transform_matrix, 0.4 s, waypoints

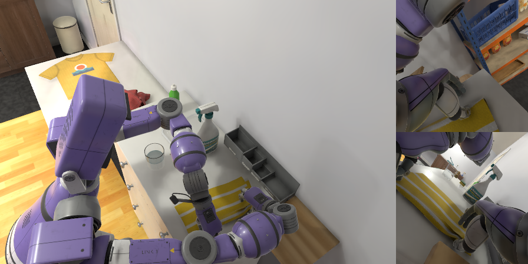R 610 -34 977, 3 29 -96, -37 89 26, 36, tips 15 21 124, 23 72 126, 7 73 126, -10 40 66. L 429 -116 970, -2 4 -100, -35 93 4, 36, tips 15 -21 124, 24 -72 126, 6 -72 125, -10 -40 66. Base. Camera 295 -513 1955, 15 66 -74, 98 -20 2
right matrix: -0.927 -0.373 0.034 0.610 -0.348 0.891 0.293 -0.034 -0.139 0.259 -0.956 0.977; gripper: 0.036; thumb: 0.015 0.021 0.124; index: 0.023 0.072 0.126; middle: 0.007 0.073 0.126; ring: -0.010 0.040 0.066
left matrix: -0.935 -0.353 -0.018 0.429 -0.354 0.934 0.040 -0.116 0.002 0.044 -0.999 0.970; gripper: 0.036; thumb: 0.015 -0.021 0.124; index: 0.024 -0.072 0.126; middle: 0.006 -0.072 0.125; ring: -0.010 -0.040 0.066
base: 0.000 0.000 0.000

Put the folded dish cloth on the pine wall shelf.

right matrix: -0.927 -0.373 0.033 0.610 -0.348 0.891 0.292 -0.034 -0.139 0.260 -0.956 0.977; gripper: 0.060; thumb: 0.015 0.009 0.124; index: 0.023 0.084 0.126; middle: 0.007 0.084 0.126
left matrix: -0.934 -0.357 0.015 0.439 -0.358 0.933 -0.034 -0.141 -0.001 -0.037 -0.999 0.995; gripper: 0.060; thumb: 0.015 -0.009 0.124; index: 0.024 -0.085 0.126; middle: 0.006 -0.085 0.125; ring: -0.010 -0.041 0.066
